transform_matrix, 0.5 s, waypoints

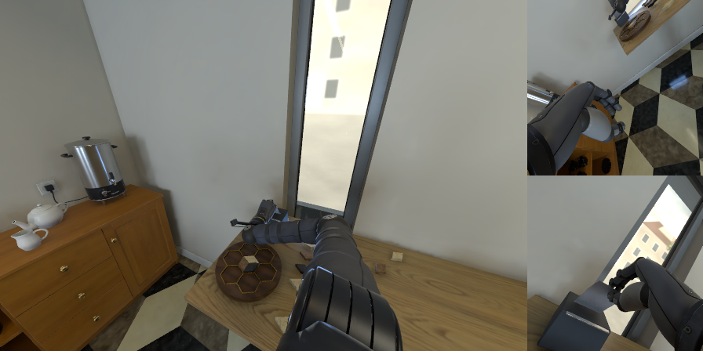R 405 -751 153, 3 -84 -54, 2 -54 84, 0, tips 15 42 123, 24 52 125, 6 54 125, -10 42 56, -22 42 51. L 556 224 188, 10 -13 -99, -10 99 -14, 20, tips 15 -30 124, 24 -65 125, 6 -65 125, -10 -40 66, -21 -39 59. Base. Head -63 24. Camera 93 -82 654, 42 -81 -40, -89 -46 0
right matrix: 0.999 0.021 0.034 0.405 0.040 -0.542 -0.840 -0.751 0.001 0.840 -0.542 0.153; gripper: 0.000; thumb: 0.015 0.042 0.123; index: 0.024 0.052 0.125; middle: 0.006 0.054 0.125; ring: -0.010 0.042 0.056; little: -0.022 0.042 0.051
left matrix: -0.990 -0.096 0.099 0.556 -0.108 0.986 -0.129 0.224 -0.085 -0.139 -0.987 0.188; gripper: 0.020; thumb: 0.015 -0.030 0.124; index: 0.024 -0.065 0.125; middle: 0.006 -0.065 0.125; ring: -0.010 -0.040 0.066; little: -0.021 -0.039 0.059
base: 0.000 0.000 0.000
head: -1.091 0.412

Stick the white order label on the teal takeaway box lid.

right matrix: 0.906 0.160 0.392 0.471 0.421 -0.427 -0.800 -0.581 0.039 0.890 -0.454 0.202; thumb: 0.016 0.052 0.119; index: 0.023 0.046 0.122; middle: 0.006 0.048 0.122; ring: -0.010 0.041 0.057; little: -0.021 0.042 0.050
left thumb: 0.015 -0.029 0.124; ring: -0.010 -0.040 0.067
